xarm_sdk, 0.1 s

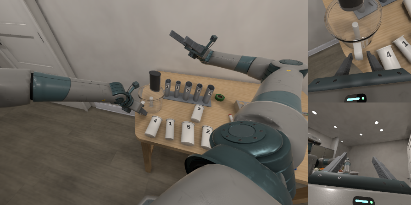R 486 -514 416, 21 84 50, 97 -25 2, 100. L 525 -297 46, 14 -48 -86, -96 -29 0, 56. Camera 118 -58 552, 56 -47 -68, -64 -77 0
right.set_servo_cartesian([486.1, -514.1, 416.5, 1.7, -59.9, -106.0])
right.set_gripper_position(667)
left.set_servo_cartesian([524.7, -297.5, 45.5, 179.9, -30.3, -73.2])
left.set_gripper_position(371)

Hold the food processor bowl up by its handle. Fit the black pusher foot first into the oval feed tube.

right.set_servo_cartesian([485.8, -513.7, 416.8, 1.7, -59.9, -106.0])
left.set_servo_cartesian([516.2, -269.5, 96.5, 179.8, -30.2, -73.2])
